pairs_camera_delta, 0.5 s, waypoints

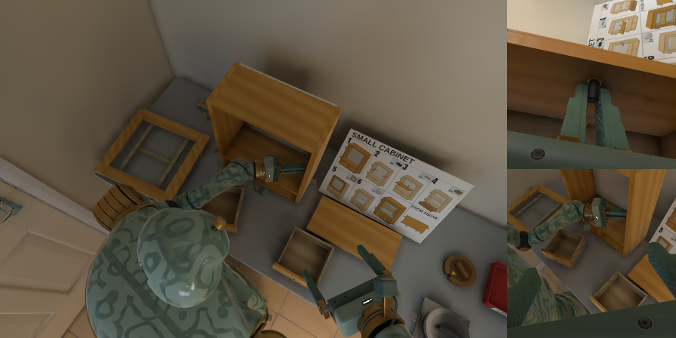R 160 187 606, -29 -45 85, 92 -38 11, 110. L 157 -4 1025, 100 -6 1, 2 40 92, 10. Base. Camera 1181, -1 -42 -91

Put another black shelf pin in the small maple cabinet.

R: position x=+1 y=+1 z=+0 | L: position x=+1 y=+1 z=+0 rotation rx=+0.0 ry=+0.0 rz=+0.0 grip=+18 | base forward=+0 left=+0 turn_left=+0.0
